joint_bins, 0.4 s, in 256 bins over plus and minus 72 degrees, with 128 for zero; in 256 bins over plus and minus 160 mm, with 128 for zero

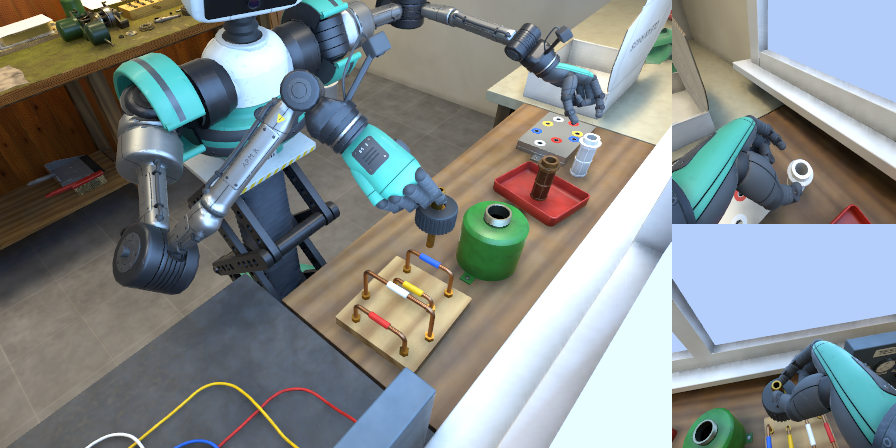R joints 73 36 -39 117 45 -91 94, 551 -67 1147, 29 60 -74, 90 -43 1, 3, tips 15 35 124, 16 60 125, 7 45 62, -10 43 56, -22 42 51. L joints 118 94 -113 100 53 -43 100, 560 538 995, 59 -29 -75, -45 -89 -1, 32, tips 15 -14 124, 15 -80 125, 6 -43 74, -10 -40 66, -21 -39 60. Torso joints 237. Base. Camera 796 -479 1544, -53 49 -69, 71 70 -6

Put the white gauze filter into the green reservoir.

128 128 128 128 128 128 128 1 128 128 128 128 128 128 128 128 128 128 128 128 128 128 128 123 121 125 124 122 134 138 73 128 125 128 128 132 128 128 128 128 128 128 128 128 128 128 128 128 128 128
